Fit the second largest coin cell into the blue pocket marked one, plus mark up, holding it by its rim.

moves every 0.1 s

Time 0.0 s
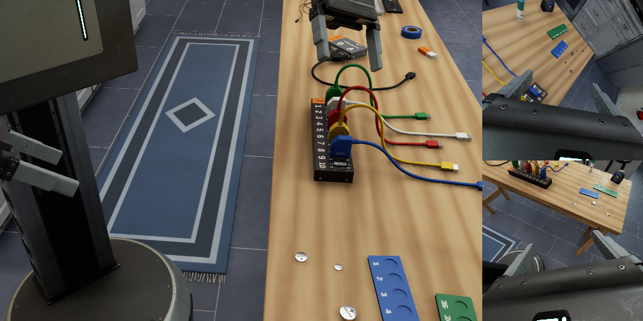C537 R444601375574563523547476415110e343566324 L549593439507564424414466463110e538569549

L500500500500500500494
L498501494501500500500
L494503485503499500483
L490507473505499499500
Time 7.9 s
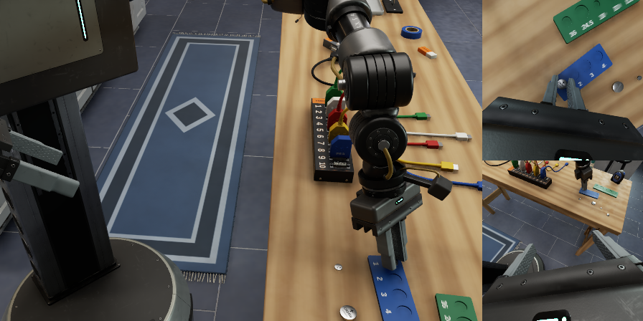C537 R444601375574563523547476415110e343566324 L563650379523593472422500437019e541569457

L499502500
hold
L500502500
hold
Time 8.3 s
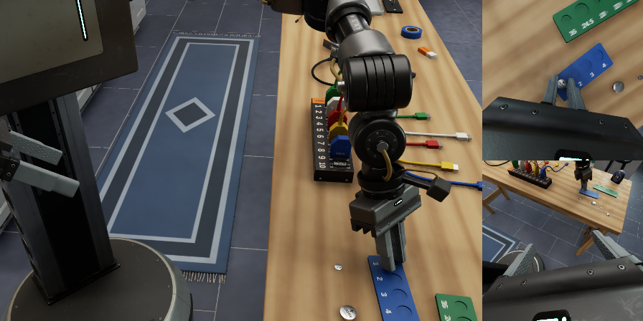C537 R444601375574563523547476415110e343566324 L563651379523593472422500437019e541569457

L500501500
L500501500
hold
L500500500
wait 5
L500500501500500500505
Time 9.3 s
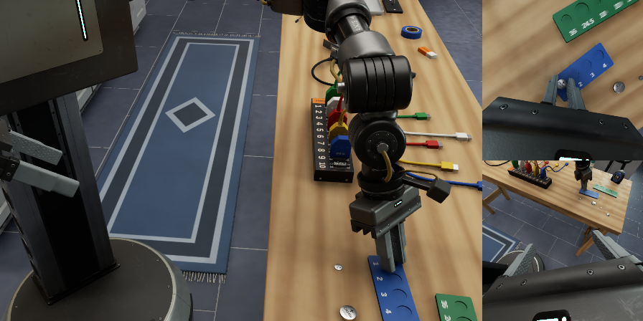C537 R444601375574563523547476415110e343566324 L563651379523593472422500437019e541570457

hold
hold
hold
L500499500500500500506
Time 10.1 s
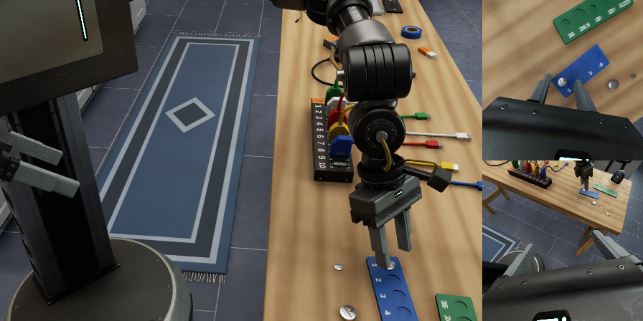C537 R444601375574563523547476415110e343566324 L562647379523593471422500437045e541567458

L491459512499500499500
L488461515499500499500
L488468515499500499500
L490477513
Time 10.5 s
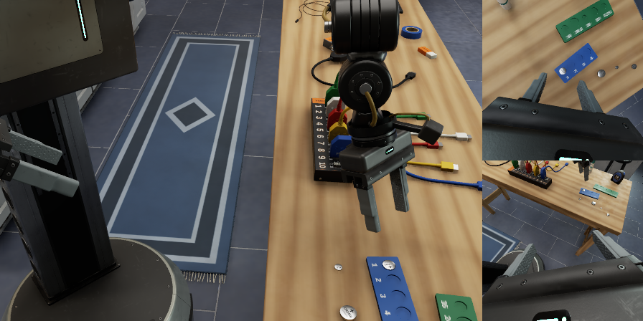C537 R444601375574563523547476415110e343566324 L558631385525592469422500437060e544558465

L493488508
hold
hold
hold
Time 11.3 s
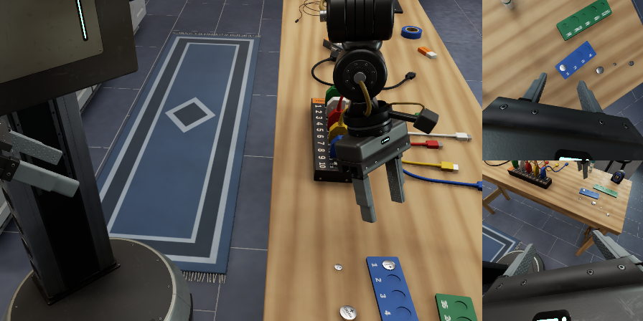C537 R444601375574563523547476415110e343566324 L557629386525592469422500437060e544557467

hold
hold
hold
hold
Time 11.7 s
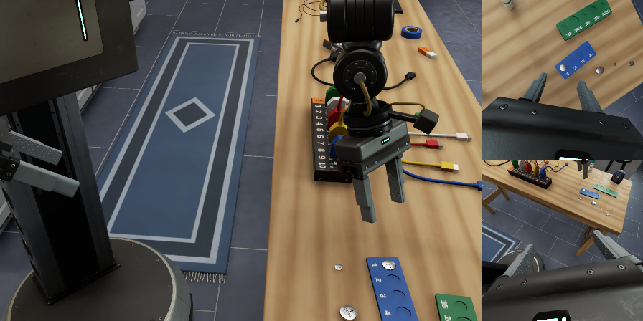C537 R444601375574563523547476415110e343566324 L557629386525592469422500437060e544557467

done
